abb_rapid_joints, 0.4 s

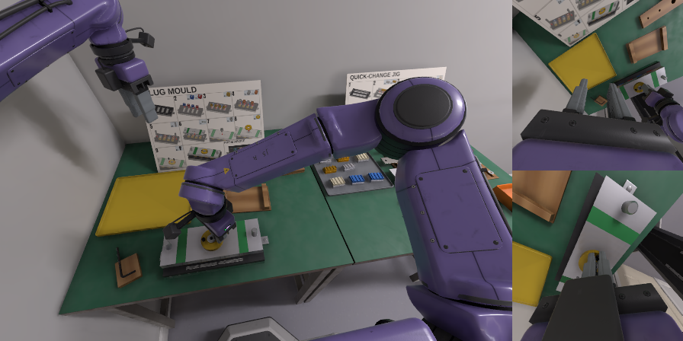R joints 120 8 65 108 94 75 -63, 373 43 87, 0 0 -100, -79 -62 0, 8. L joints 125 21 66 55 -13 -125 -146, 599 181 321, 0 0 -100, -65 -76 0, 38. Torso joints 683. Base. Camera 128 -13 597, 66 -11 -74, -17 -99 0
T_ROB_R: MoveAbsJ [119.7,8.3,64.8,107.6,93.5,75.3,-62.5], vmax, fine, tool0;
T_ROB_R: g_MoveTo 7.8;
T_ROB_L: MoveAbsJ [125.5,21.0,66.0,55.5,-13.4,-125.5,-145.8], vmax, fine, tool0;
T_ROB_L: g_MoveTo 37.6;
Set_torso [682.6];
Set_base [0.0,0.0,0.0];

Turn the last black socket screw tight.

T_ROB_R: MoveAbsJ [121.0,8.0,64.0,107.8,95.0,74.2,-1.3], vmax, fine, tool0;
T_ROB_R: g_MoveTo 0.0;
T_ROB_L: MoveAbsJ [125.5,20.9,66.0,55.3,-13.2,-125.7,-145.7], vmax, fine, tool0;
Set_torso [681.6];
Set_base [0.1,0.0,0.0];
